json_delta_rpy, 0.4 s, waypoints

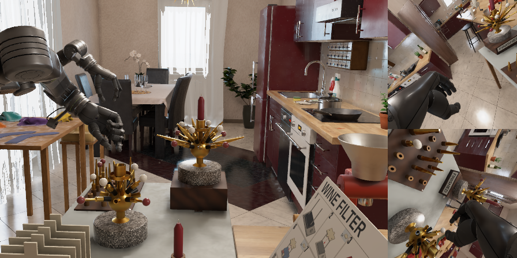R 470 -182 1115, 30 -79 -53, 80 51 -31, 9, tips 15 30 124, 15 64 126, 7 43 70, -10 41 64, -21 38 58. L 490 334 1183, 9 -2 -100, -98 18 -9, 26, tips 15 -26 125, 21 -67 125, 4 -67 125, -12 -67 122, -28 -70 109. Base. Camera 397 -1275 1391, 26 94 -20, 96 -26 2

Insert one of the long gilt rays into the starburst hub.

{"right": {"position": {"x": 20.1, "y": 85.3, "z": 11.7}, "rotation": {"roll": 7.1, "pitch": 0.6, "yaw": 4.5}, "thumb": {"thumb_x": 0.1, "thumb_y": 0.6, "thumb_z": 0.0}, "index": {"index_x": -0.1, "index_y": -0.2, "index_z": -0.1}, "middle": {"middle_x": 0.0, "middle_y": -0.1, "middle_z": 3.1}, "ring": {"ring_x": 0.0, "ring_y": -0.1, "ring_z": 1.4}, "little": {"little_x": 0.3, "little_y": 0.3, "little_z": 1.6}}, "left": {"position": {"x": 0.1, "y": 0.3, "z": -0.1}, "thumb": {"thumb_x": 0.0, "thumb_y": -0.1, "thumb_z": 0.0}, "index": {"index_x": 0.0, "index_y": 0.1, "index_z": -0.7}, "middle": {"middle_x": -0.7, "middle_y": -0.1, "middle_z": 0.5}, "ring": {"ring_x": 0.0, "ring_y": 0.1, "ring_z": 0.0}, "little": {"little_x": 0.1, "little_y": 0.1, "little_z": 0.0}}, "base": {"forward": -0.1, "left": 0.1, "turn_left": 0.0}}
